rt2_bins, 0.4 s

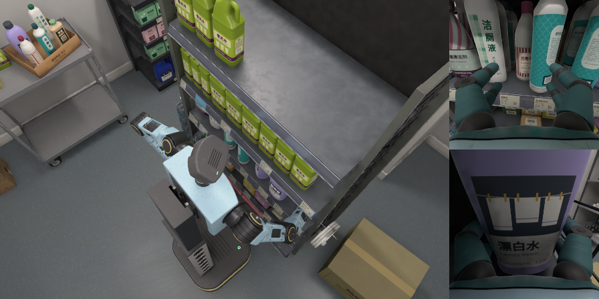R 713 -286 67, 100 -8 0, -8 -100 0, 102, tips 19 -59 131, 19 59 132, -19 56 132, -19 -57 132. L 286 305 103, 99 13 -1, 13 -99 0, 78, tips 19 47 131, 19 -47 132, -19 -47 131, -19 48 131. Base. Camera -173 -464 1655, 28 39 -88, 78 -63 -3

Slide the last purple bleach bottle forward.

0 128 127 128 128 128 128 56 128 128 128 128 128 128 128 128 128 128 128 128 128 127 128 128 128 128 76 128 128 128 128 128 128 128 128 128 128 128 128 128 128 128
